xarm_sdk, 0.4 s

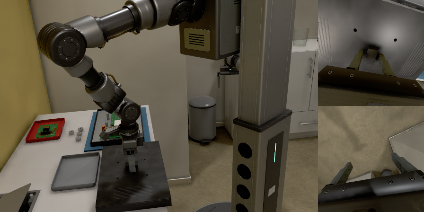R 425 -503 25, 0 0 -100, 74 68 0, 110. L 109 449 46, 0 1 -100, 82 -57 0, 44. Base. Camera -702 972 645, 72 -59 -37, -65 -76 -6
right.set_servo_cartesian([424.6, -503.3, 24.9, -180.0, 0.0, 132.5])
right.set_gripper_position(850)
left.set_servo_cartesian([109.2, 448.5, 46.0, -179.8, -0.3, 55.3])
left.set_gripper_position(339)
base.move(0.0, 0.0, 0.0)

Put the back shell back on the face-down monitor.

right.set_servo_cartesian([424.7, -503.1, 25.0, -180.0, 0.0, 132.5])
left.set_servo_cartesian([109.2, 448.7, 45.8, -180.2, 0.0, 55.3])
left.set_gripper_position(30)
